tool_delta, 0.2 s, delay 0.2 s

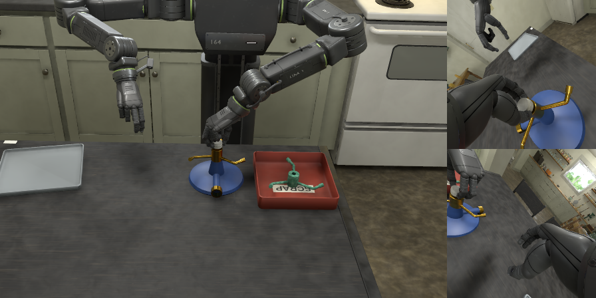R -214 671 1104, 0 100 0, 34 0 -94, 45, tips 12 10 105, 20 68 105, 5 69 106, -8 33 55, -18 32 50. L 9 729 1108, 1 100 0, 98 -1 20, 20, tips 12 -23 104, 20 -56 105, 5 -55 105, -8 -34 48, -18 -34 43. Base. Camera 1608, 2 56 83, 100 -4 0

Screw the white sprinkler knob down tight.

R499500501500500500501t500500500i500500500m500500500r500500500l500500500 L500500500501500579485t501491498i500504499m500503499r500500500l500499499
